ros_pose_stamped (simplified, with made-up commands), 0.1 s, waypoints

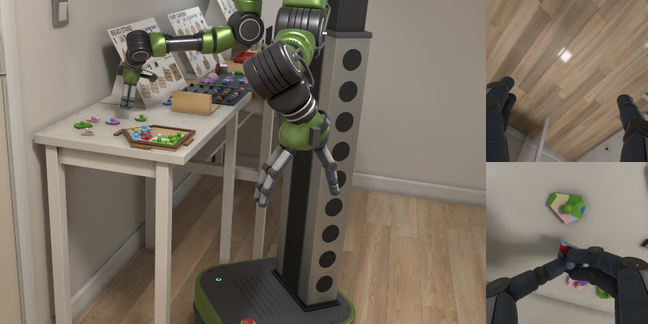R 432 -346 49, 17 -10 -98, 17 98 -7, 2, tips 0 -10 129, 12 9 130, -12 8 130. L 341 703 170, 0 0 -100, -100 0 0, 126, tips 0 75 145, 12 -74 147, -12 -74 147. Base. Camera 831 1563 589, -38 -86 -35, -92 38 6
right_pose: {position: {x: 0.4323, y: -0.3460, z: 0.0488}, orientation: {x: 0.084, y: 0.992, z: -0.044, w: 0.087}}
right_gripper: {position: 0.0019}
right_thumb: {thumb_x: 0.0000, thumb_y: -0.0103, thumb_z: 0.1289}
right_index: {index_x: 0.0115, index_y: 0.0089, index_z: 0.1304}
right_middle: {middle_x: -0.0115, middle_y: 0.0085, middle_z: 0.1304}
left_pose: {position: {x: 0.3409, y: 0.7028, z: 0.1703}, orientation: {x: 0.707, y: -0.707, z: 0.000, w: 0.001}}
left_gripper: {position: 0.1261}
left_thumb: {thumb_x: 0.0000, thumb_y: 0.0752, thumb_z: 0.1454}
left_index: {index_x: 0.0115, index_y: -0.0741, index_z: 0.1465}
left_middle: {middle_x: -0.0115, middle_y: -0.0741, middle_z: 0.1465}
base: {forward: 0.0000, left: 0.0000, turn_left: 0.000}

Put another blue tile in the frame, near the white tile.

right_pose: {position: {x: 0.4194, y: -0.2927, z: 0.0579}, orientation: {x: 0.523, y: 0.838, z: 0.041, w: 0.151}}
right_gripper: {position: 0.0000}
right_thumb: {thumb_x: 0.0000, thumb_y: -0.0086, thumb_z: 0.1282}
right_index: {index_x: 0.0115, index_y: 0.0077, index_z: 0.1298}
right_middle: {middle_x: -0.0115, middle_y: 0.0080, middle_z: 0.1306}
left_pose: {position: {x: 0.3412, y: 0.7027, z: 0.1703}, orientation: {x: 0.707, y: -0.707, z: 0.000, w: 0.001}}
base: {forward: 0.0007, left: 0.0001, turn_left: 0.000}
